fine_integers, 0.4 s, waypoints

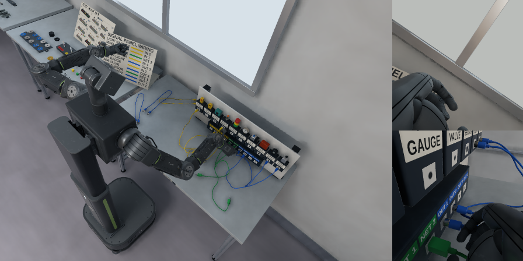R 637 -409 61, 59 5 -81, 2 -100 -4, 10, tips 14 24 91, 14 56 92, 6 37 62, -8 33 55, -18 33 50. L 505 401 388, 55 -79 -26, -82 -57 0, 14, tips 14 -21 90, 14 -58 91, 5 -37 62, -9 -33 56, -18 -33 50. Base. Camera -280 -700 1390, 51 33 -79, 66 -74 13
63715,-40884,6147,-29398,-97,-9616,1002,1423,2377,9054,1443,5593,9187,555,3684,6240,-810,3343,5534,-1816,3296,5001,50547,40062,38829,18893,-9848,14444,1386,1383,-2083,9047,1413,-5805,9127,549,-3652,6225,-876,-3324,5554,-1811,-3290,5007,0,0,0

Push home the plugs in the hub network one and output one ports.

60352,-40982,8945,-29391,-113,-9594,1402,1383,2094,8983,1434,5836,9125,555,3700,6246,-817,3417,5479,-1808,3322,4935,50497,40039,38869,18896,-9854,14444,1393,1362,-2062,9051,1390,-5796,9125,548,-3656,6261,-885,-3330,5570,-1791,-3287,5006,-6,0,-1
